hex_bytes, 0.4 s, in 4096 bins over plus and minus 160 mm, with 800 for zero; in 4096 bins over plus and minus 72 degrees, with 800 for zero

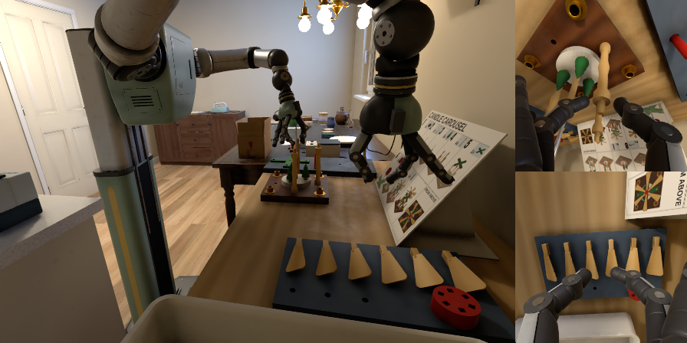R 219 168 452, 3 99 15, 97 0 -22, 21, tips 0 -20 145, 23 100 132, 0 19 147, -23 99 132. L 137 202 951, 19 92 -35, 84 3 54, 28, tips 0 24 145, 23 -89 140, 0 -22 147, -23 -87 141. Base. Camera 371, -2 32 95, 100 5 0

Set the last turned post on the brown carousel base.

800800800800800800D5480080080080080080080080080080080080072C9696537E47FD7C1B958008008008007A97B68008008008007927A5800800800
